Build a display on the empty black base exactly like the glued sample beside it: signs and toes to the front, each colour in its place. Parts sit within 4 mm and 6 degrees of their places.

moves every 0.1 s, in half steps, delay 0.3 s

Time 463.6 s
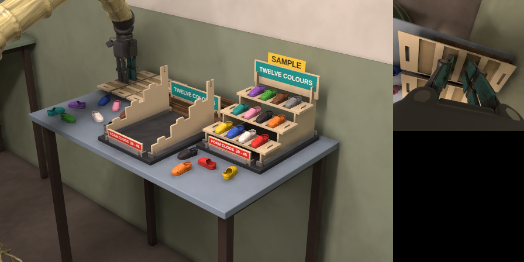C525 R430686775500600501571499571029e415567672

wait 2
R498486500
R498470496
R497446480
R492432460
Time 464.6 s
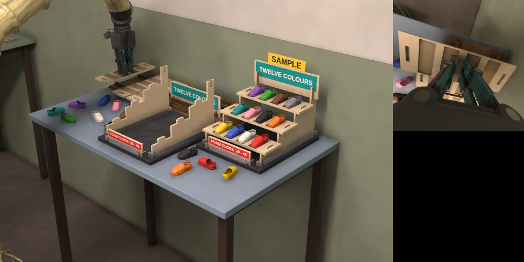C525 R429674769501600501571499571016e414558667

R492460394498512500500
R494466396498524502500
R498470400498534502500
R502474404498538502500
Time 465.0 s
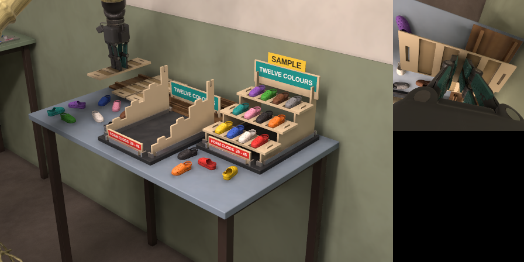C525 R426664748501600502572498570016e416538652

R504476406498540500500
R506478406498540500500
R508478404498540500500
R512478404498540502500
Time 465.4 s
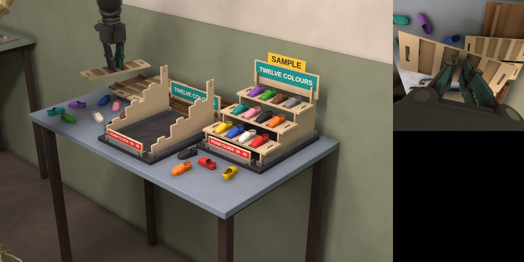C525 R426658727501600502587499550016e413523637

R514480404498540502500
R518482407498540500500
R520484407498540500500
R522486407498540500500
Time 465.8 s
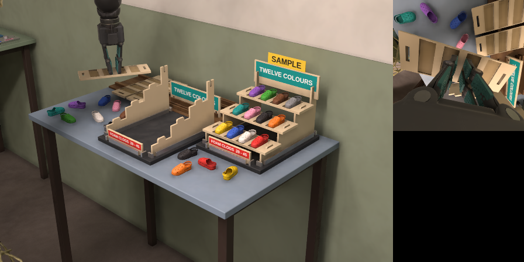C525 R428653706500600501598499522016e408512624

R524490407498538500500
R528492409498538500500
R530494411500538500500
R534498411500540500500e492482454
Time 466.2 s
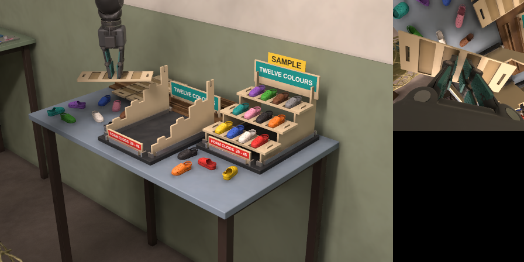C525 R432650688501600501600500496016e403504612

R534504409498540500500e495488462
R538512411498540500500
R537524417498538498500
R537536423498538500500
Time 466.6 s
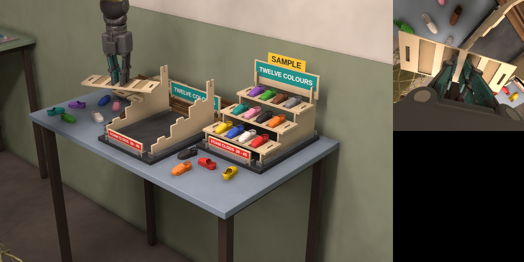C525 R438649669500600501595500467016e400499602

R533556435498534500500
R528574447500528498500
R517578469500516498500
R507568486
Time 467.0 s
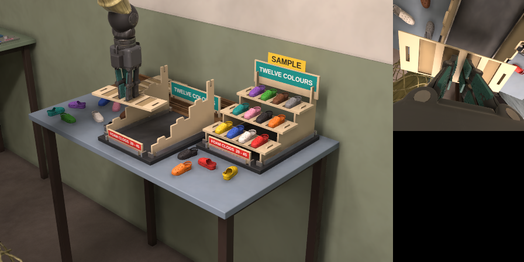C525 R447656649500600501579501439016e402499597

R500542498
R498518500
R498504500
hold
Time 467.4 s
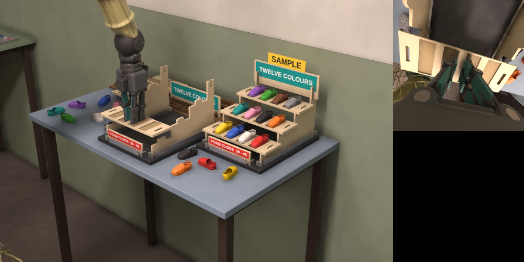C525 R450670643500600501572500431016e411506603

R500500502
hold
hold
hold
